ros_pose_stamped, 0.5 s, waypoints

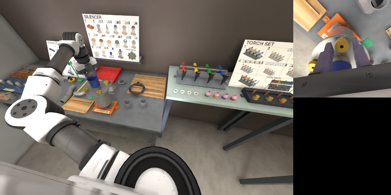R 675 446 214, 0 0 -100, 87 -49 0, 35. Base. Head 11 49. Camera 247 16 609, 65 13 -75, 20 -98 0
pose: {position: {x: 0.6745, y: 0.4458, z: 0.2136}, orientation: {x: -0.863, y: -0.506, z: -0.001, w: 0.002}}
gripper: {position: 0.0352}
base: {forward: 0.0000, left: 0.0000, turn_left: 0.000}
head: {pan: 0.199, tilt: 0.848}

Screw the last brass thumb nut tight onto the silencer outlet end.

pose: {position: {x: 0.6786, y: 0.4508, z: 0.2260}, orientation: {x: -0.537, y: -0.844, z: -0.001, w: 0.003}}
head: {pan: 0.198, tilt: 0.848}
